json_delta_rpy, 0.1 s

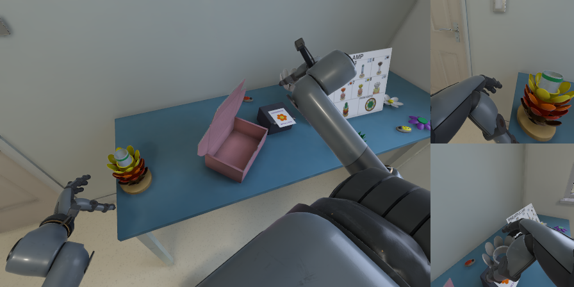R 436 -578 292, 67 -3 -75, 7 -99 10, 91, tips 20 1 125, 29 110 121, 6 107 124, -18 111 118. L 538 91 84, 27 -63 -73, -95 -30 -10, 96, tips 17 19 119, 30 -112 120, 6 -114 121, -19 -113 118. Base. Head -35 50. Camera 113 -44 641, 53 -37 -77, -57 -82 0

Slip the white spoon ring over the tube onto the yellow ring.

{"right": {"position": {"x": 16.6, "y": 9.2, "z": 14.0}, "rotation": {"roll": -0.2, "pitch": -0.4, "yaw": 2.5}, "grip": 0.79}}
